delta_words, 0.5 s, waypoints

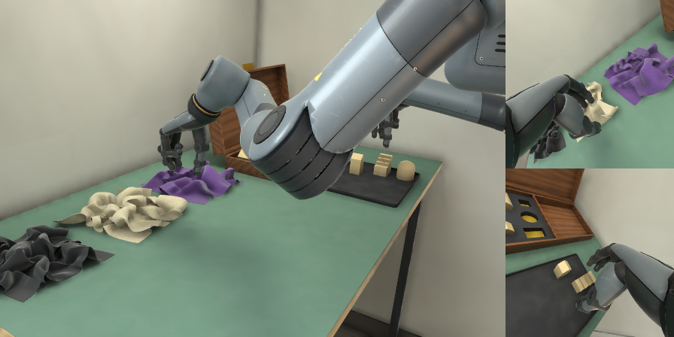R 370 318 1159, 0 100 0, 2 0 100, 70, tips 17 4 123, 28 90 125, 6 90 125, -13 41 67. L -130 315 870, 0 100 2, 86 1 -51, 40, tips 17 -18 124, 26 -75 124, 6 -75 125, -13 -40 66. Base. Camera 1224, 1 34 94, 100 -4 0

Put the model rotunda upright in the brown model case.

R right 80 down 38 away 11 cw 18 close 1t500500500i500500500m500500500r500500500 L right 0 open 1t500500500i500500500m500500500r500500500 B500500500
